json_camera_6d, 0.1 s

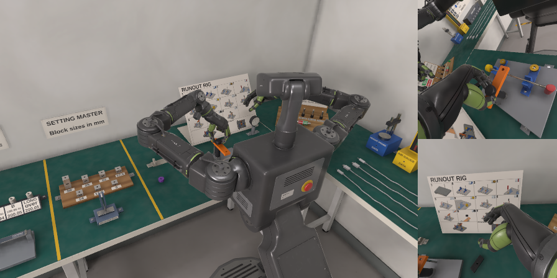R 198 -162 1440, -64 71 30, -24 -56 80, 45, tips 15 17 124, 24 76 126, 6 76 126, -10 40 66, -21 39 60. L 44 5 1327, -2 82 57, -99 -8 8, 25, tips 18 -27 124, 24 -67 126, 6 -65 125, -10 -42 56, -22 -41 51. Base. Camera 882, 2 -82 -57
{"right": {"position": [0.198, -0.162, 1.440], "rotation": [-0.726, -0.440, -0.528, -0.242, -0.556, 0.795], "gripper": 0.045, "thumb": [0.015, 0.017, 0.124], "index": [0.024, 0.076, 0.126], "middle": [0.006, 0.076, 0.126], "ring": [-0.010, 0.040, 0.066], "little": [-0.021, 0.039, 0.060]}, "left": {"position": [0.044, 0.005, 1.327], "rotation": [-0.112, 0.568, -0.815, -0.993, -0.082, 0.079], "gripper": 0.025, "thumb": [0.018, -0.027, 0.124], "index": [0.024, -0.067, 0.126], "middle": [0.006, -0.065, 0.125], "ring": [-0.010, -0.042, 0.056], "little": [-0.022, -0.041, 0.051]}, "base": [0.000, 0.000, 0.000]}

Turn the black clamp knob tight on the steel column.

{"right": {"position": [0.198, -0.162, 1.439], "rotation": [-0.726, -0.440, -0.529, -0.242, -0.557, 0.795], "gripper": 0.045, "thumb": [0.015, 0.017, 0.124], "index": [0.024, 0.076, 0.126], "middle": [0.006, 0.077, 0.125], "ring": [-0.010, 0.040, 0.066], "little": [-0.021, 0.039, 0.060]}, "left": {"position": [0.045, 0.004, 1.324], "rotation": [-0.501, 0.478, -0.721, -0.865, -0.300, 0.402], "gripper": 0.009, "thumb": [0.016, -0.041, 0.120], "index": [0.023, -0.059, 0.124], "middle": [0.006, -0.060, 0.123], "ring": [-0.011, -0.042, 0.056], "little": [-0.021, -0.041, 0.051]}, "base": [0.000, 0.000, 0.000]}
